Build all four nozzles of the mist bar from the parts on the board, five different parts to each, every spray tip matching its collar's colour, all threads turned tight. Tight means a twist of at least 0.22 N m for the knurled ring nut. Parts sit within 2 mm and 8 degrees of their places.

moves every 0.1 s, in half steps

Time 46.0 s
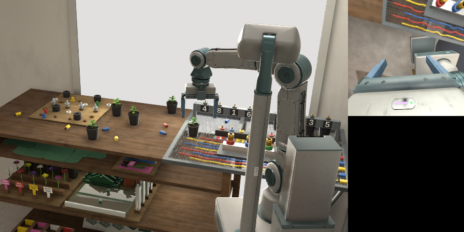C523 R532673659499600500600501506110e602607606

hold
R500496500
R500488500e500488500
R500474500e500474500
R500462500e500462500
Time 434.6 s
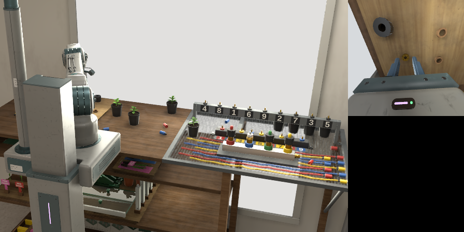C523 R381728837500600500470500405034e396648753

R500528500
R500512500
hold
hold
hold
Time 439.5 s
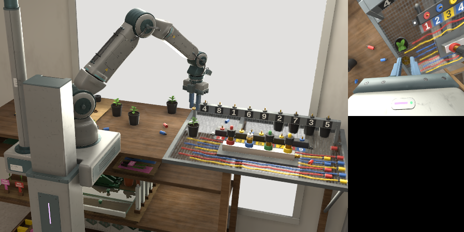C523 R535697738499600500580500440022e475593694

R597500436500480500500
R599500437500480500500
R599502437498480499500
R597502436501482498500
R596500438501482498500
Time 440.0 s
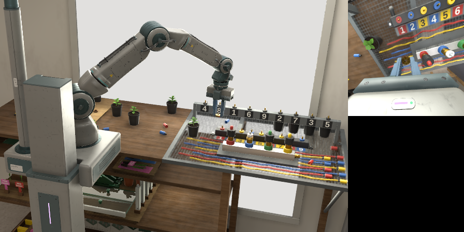C523 R560697722499600499590500456022e489604686

R597498436500482500500
R597502436500482500500
R597506436500484500500
R591510440499486497500
R568520457499486497500
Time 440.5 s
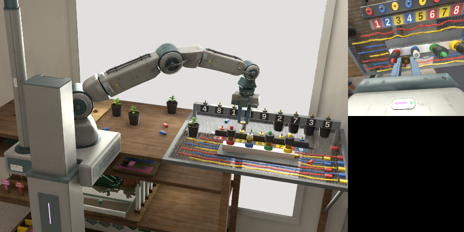C523 R586698705499600500595500470022e503625680

R542526475501486498500
R519516488
R506504496500498500500
hold
hold
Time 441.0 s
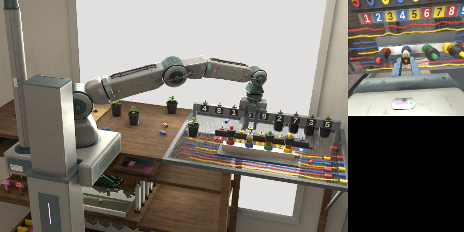C523 R591702702500600500597500476022e507635679

R501514503
R502530505
R502536505
R501530503
R500516500
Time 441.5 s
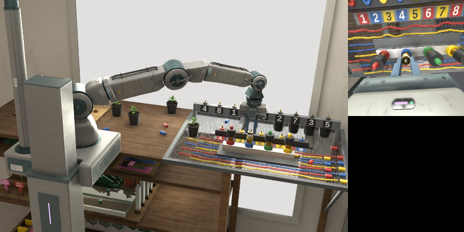C523 R592708703500600500597500476022e508638680

hold
R500506500
hold
R500500500
hold
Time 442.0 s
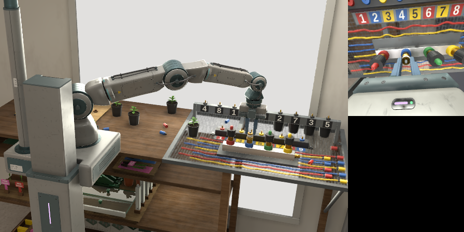C523 R592708702500600500597500476022e508639680

hold
hold
R500500500500500500512
hold
hold
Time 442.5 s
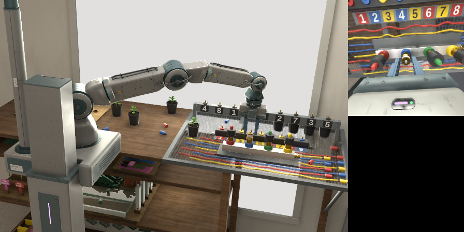C523 R592708702500600500597500476033e508639680

hold
R498482499
R493464502
R468454511500498500500
R438456522500496500500
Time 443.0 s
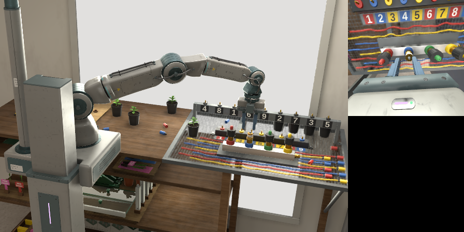C523 R587702704500600500597500477033e506632680

R414466529500496500500
R398482532500496500493
R390496535
R388500537499496502500
R388500537499496502500
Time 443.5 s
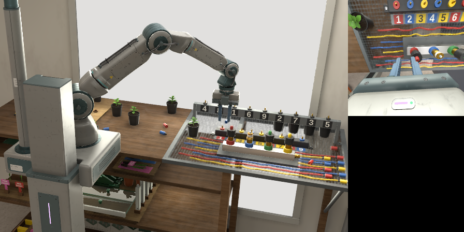C523 R561698712500600499598500480026e490603680

R390500535501496503500
R390498537502496501500
R390498537500494500500
R390500537499494502500
R390500535499496502500
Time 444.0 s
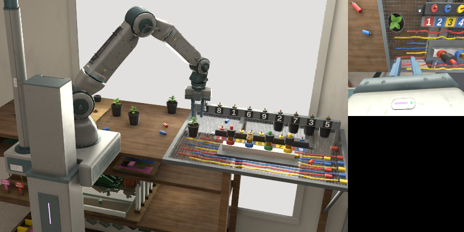C523 R532698722500600500599500484026e475588683

R391500534499496502500
R390498535500496500500
R390498537500496500500
R391498538501494503500
R392500536501494503500
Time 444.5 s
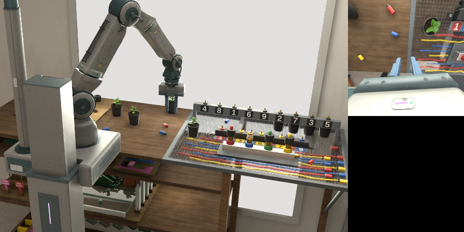C523 R503698731500600500599500488026e460580686

R392500536500496500500
R390500535500496500500
R390498537499494502500
R390500535499494502500e461488507
R392500536500494500500e463490507
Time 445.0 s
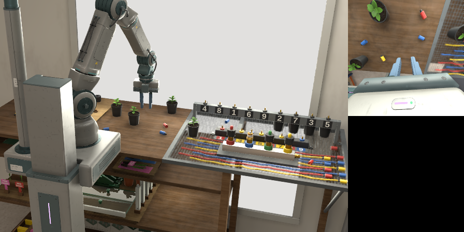C523 R474698740500600499600500493026e447575689

R390500535
R390498537500496500500
R390500537499494502500
R391500538501494503500
R392500536502494501500
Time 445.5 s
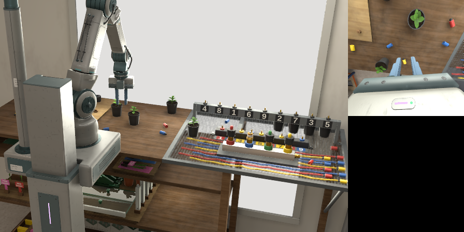C523 R445698750500600500600500497026e437574693

R390500535
R390500537500496500500
R391500538499494502500
R392500536499494502500
R392500536500496500500
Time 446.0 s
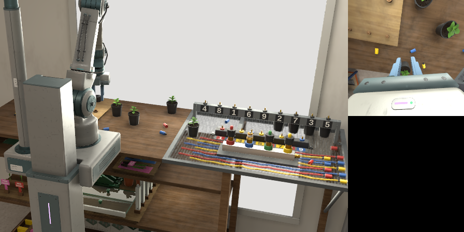C523 R417698759500600499600500502026e428575700

R390500535502496501500
R390500535502494501500
R392500536
R390500537500496500500
R390500537500496500500
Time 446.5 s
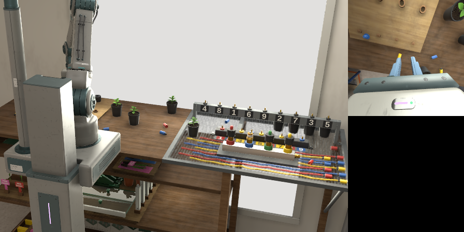C523 R391698767500600500600500505026e417579710

R392500536500496500500e461528545
R392504536499496502500
R392510536501496503500
R393524534502496501500
R398538532502496501500
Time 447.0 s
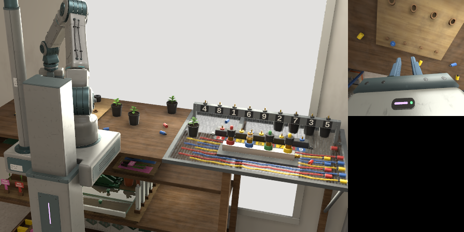C523 R359702777500600499600500509026e405589722

R414558529500496500500
R433578524500496500500
R458578514502496501500
R479564505
R496536500
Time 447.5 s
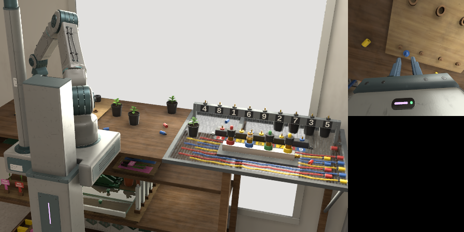C523 R346719782500600500599500512026e393603733

hold
R502502501500498500500
hold
hold
R501512498
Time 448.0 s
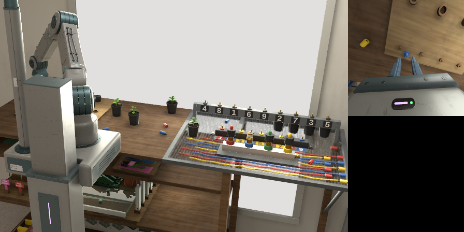C523 R346720782500600500599500513026e392604734

R503526499
R503542499
R503548499
R503540499
R503526499
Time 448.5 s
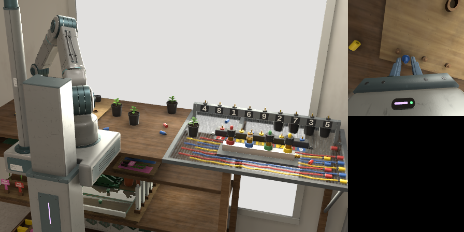C523 R347730782500600500599500513026e390609737

R500512500
hold
hold
hold
R501498498500500500482
hold
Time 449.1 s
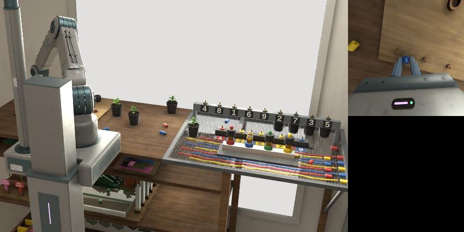C523 R347731782500600500599500513013e390610737

hold
R500500500
hold
R500500500500500500495
R500500500500500500504
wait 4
R500486500
R500468500
R502440501
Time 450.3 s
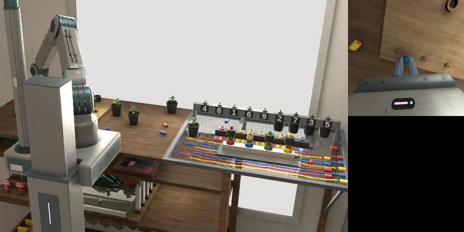C523 R347728782500600500599500513013e390608736

R504416500500502500500
R514398497500504500500e537444465
R529396492e543440459
R553406484498504499500
R573422476
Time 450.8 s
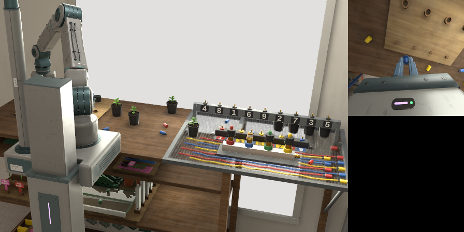C523 R353704780500600500599500510013e400594726

R592446471500504500500
R603468466500504500500
R608484464498504499500
R608494464498504499500
R610500465500504500500
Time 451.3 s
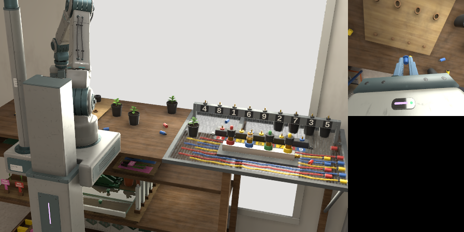C523 R379696771500600500600500507013e414581713

R610500463500504500500
R610498463500504500500
R610500465498504499500
R610500465498504499500
R610500465500504500500
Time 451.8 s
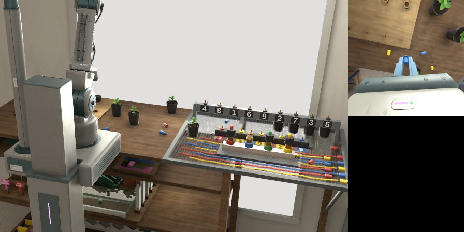C523 R408696762500600500600500503013e424575702

R609498462500506500500
R609500462
R608500464498504499500
R610500465498506499500
R610500465500506500500
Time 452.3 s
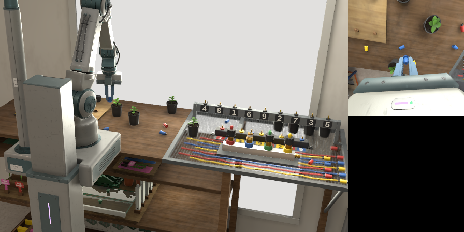C523 R434696753499600500600501499013e432573694

R610500465500506500500
R610500463
R610500465501504498500
R608500464501506498500
R608500464e544508487
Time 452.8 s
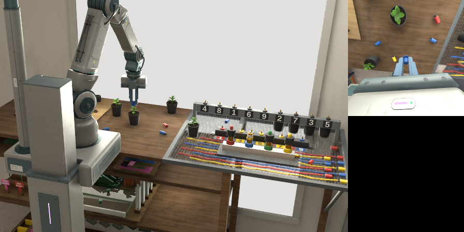C523 R465696743499600500600501494013e441573689

R610500463498504499500e548510486
R610500463498506499500
R608500464500506500500
R608500464500506500500
R610502463
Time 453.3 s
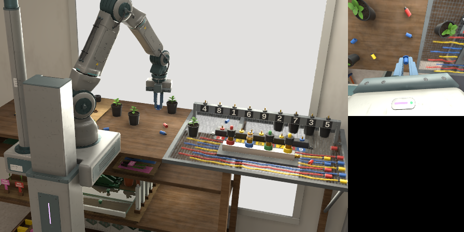C523 R491696735499600500600501490013e454577686

R610502465501504498500
R608500464501506498500
R608500464
R608500464498504499500
R610502465498504499500
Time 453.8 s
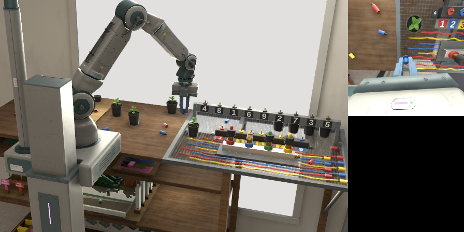C523 R523696724499600500599501486013e467583684

R610502465500506500500
R609502462501506498500
R608500464501504498500
R608500464501504498500
R610500465500504500500
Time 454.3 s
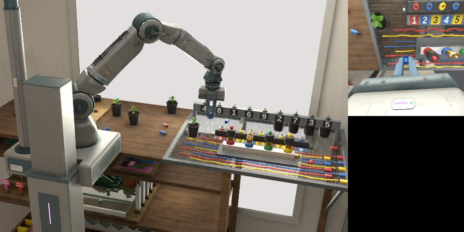C523 R551696715499600500598500482013e483595682

R610502465500504500500
R608502464500504500500
R606502463499504497500
R603502466499504497500
R597506470501504498500
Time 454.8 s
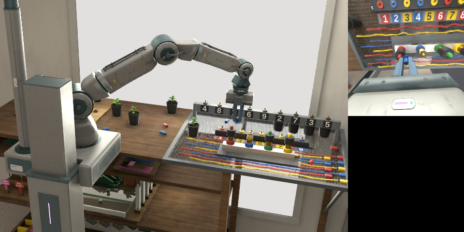C523 R579696706499600499598501478013e499617680

R576514475501504498500
R551522483
R526518493
R510508497
hold
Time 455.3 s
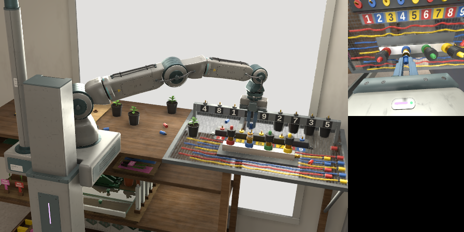C523 R591700702500600500597500477013e507636680

R500498500500502500500
hold
hold
R500514500
R500526500
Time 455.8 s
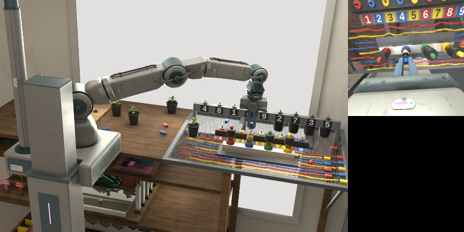C523 R592701702500600500597500476013e507637681

R500532500
R500526500
R500514500
hold
R499504502
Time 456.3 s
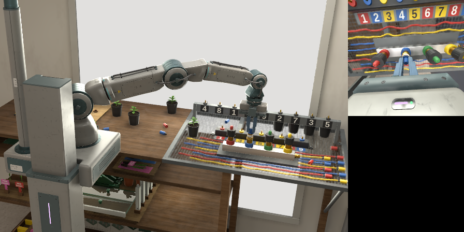C523 R592706702500600500597500476013e507638681

hold
hold
R500500500
hold
hold
